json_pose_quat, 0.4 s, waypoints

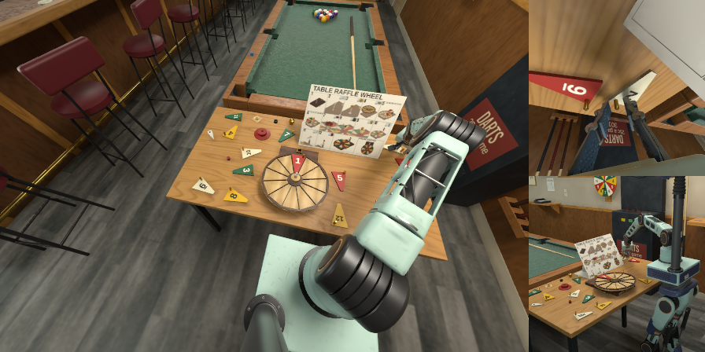R 730 -404 41, 42 -38 -83, 66 75 -1, 30. Base. Camera -14 151 750, 50 12 -86, 24 -97 0
{"arm": {"position": [0.730, -0.404, 0.041], "rotation": [0.274, 0.336, 0.895, -0.108], "gripper": 0.030}, "base": [0.000, 0.000, 0.000]}

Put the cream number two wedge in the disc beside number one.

{"arm": {"position": [0.731, -0.404, 0.034], "rotation": [0.277, 0.336, 0.894, -0.105]}}
